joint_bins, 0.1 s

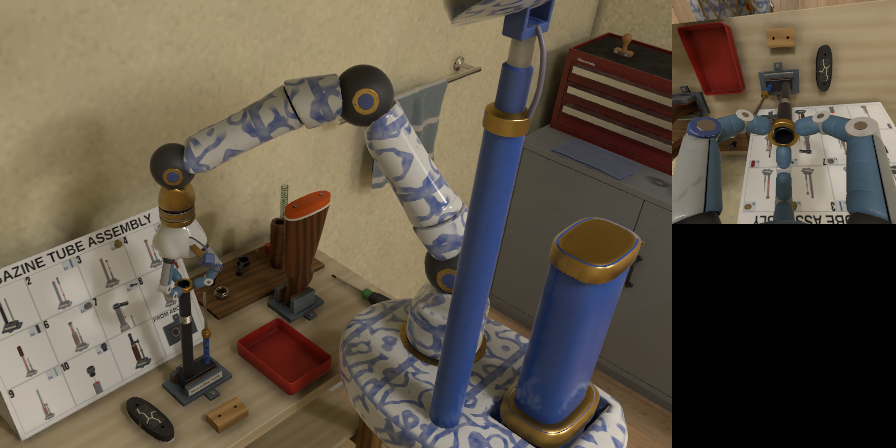R joints -24 29 26 93 -15 62 -1, 414 322 250, 0 -3 -100, 57 82 -2, 29, tips 0 -23 132, 19 11 132, -19 11 132. Torso joints 568. Base. Camera -488 926 1095, 56 -62 -54, -71 -70 7

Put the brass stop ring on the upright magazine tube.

119 131 123 128 118 129 139 25 128 128 128 128 128 128 128 128 128 128 128 128 128
